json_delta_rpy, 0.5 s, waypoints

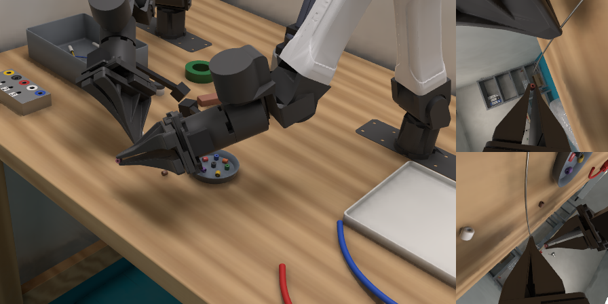R 434 18 39, 57 65 -50, -31 73 60, 0. L 498 67 59, 82 -46 -33, -5 51 -86, 7. Camera 956 615 556, -65 -52 -56, -67 74 9

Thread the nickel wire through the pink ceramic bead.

{"left": {"position": {"x": -2.4, "y": -9.5, "z": -4.4}, "rotation": {"roll": 0.2, "pitch": -0.9, "yaw": 0.8}, "grip": 0.06}}
